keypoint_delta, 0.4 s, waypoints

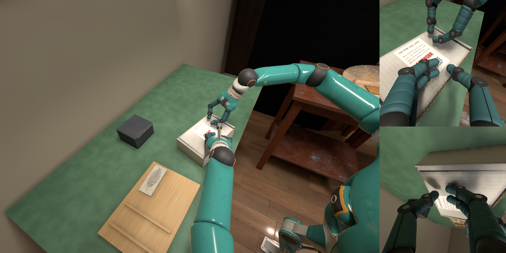R 115 549 568, -48 87 -6, 62 29 -73, 13, tips 0 -16 146, 12 13 145, -12 15 146. L 127 551 460, 11 57 82, 99 -6 -10, 13, tips 0 16 145, 12 -15 147, -12 -14 146. Base. Camera 641, 2 73 69, 100 -2 0

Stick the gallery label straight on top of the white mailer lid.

R500506502497499504503501497t500500500i500505503m500500500 L486505523507501497498502498t500500500i500501499m500499502 B500500500
